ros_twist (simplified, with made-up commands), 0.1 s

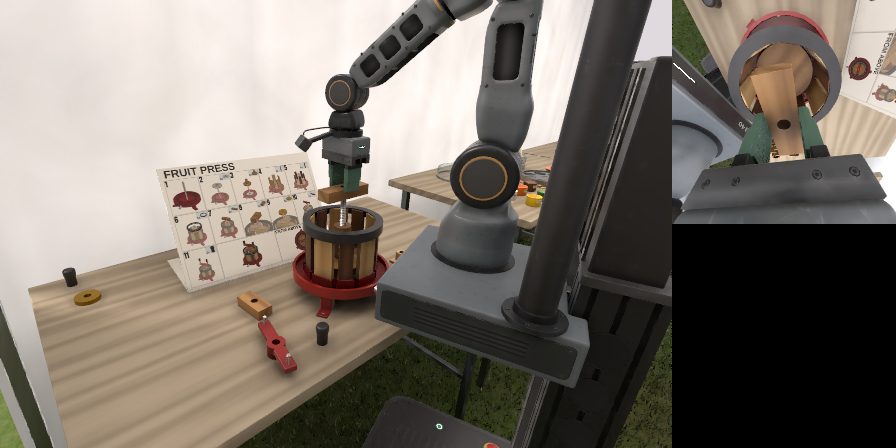R 345 9 267, 0 0 -100, 94 -33 -1, 35. Base. Camera -19 717 500, 44 -81 -38, -87 -49 3

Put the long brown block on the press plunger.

twist: {linear: {x: -0.002, y: 0.001, z: -0.146}, angular: {x: 0.00, y: -0.04, z: 0.00}}
gripper: {position: 0.026}
cmd_vel: {linear: {x: 0.000, y: 0.000}, angular: {z: 0.00}}
